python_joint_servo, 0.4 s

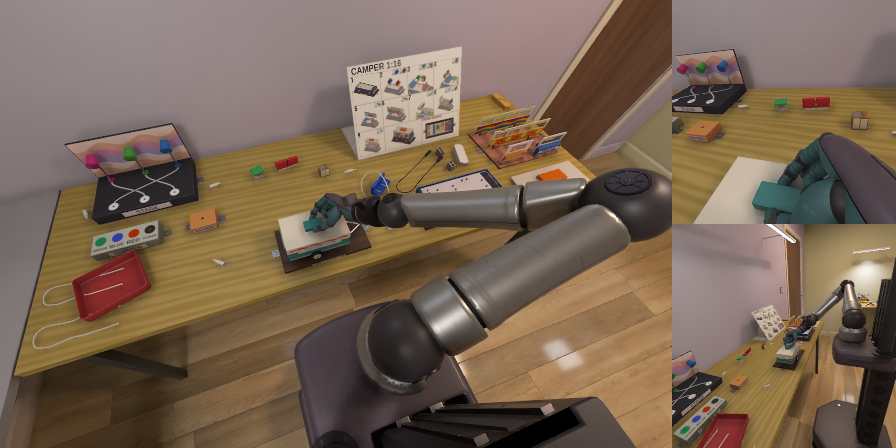R joints 82 63 68 134 12 -1 -37, 426 49 103, 1 71 -70, 100 0 1, 13, tips 16 28 124, 15 66 125, 7 45 63, -11 43 56, -22 42 51. Torso joints 659. Base. Camera 8 130 733, 52 -18 -83, -32 -95 0
arm.servo_j([1.436, 1.105, 1.180, 2.332, 0.214, -0.015, -0.642])
arm.gripper.move(0.013)
arm.move_thumb(0.016, 0.028, 0.124)
arm.move_index(0.015, 0.066, 0.125)
arm.move_middle(0.007, 0.045, 0.063)
arm.move_ring(-0.011, 0.043, 0.056)
arm.move_little(-0.022, 0.042, 0.051)
torso.move(0.659)
base.move(0.000, 0.000, 0.000)

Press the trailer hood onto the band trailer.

arm.servo_j([1.427, 1.133, 1.158, 2.327, 0.198, -0.030, -0.655])
arm.gripper.move(0.000)
arm.move_thumb(0.017, 0.037, 0.122)
arm.move_index(0.016, 0.057, 0.123)
arm.move_ring(-0.010, 0.042, 0.056)
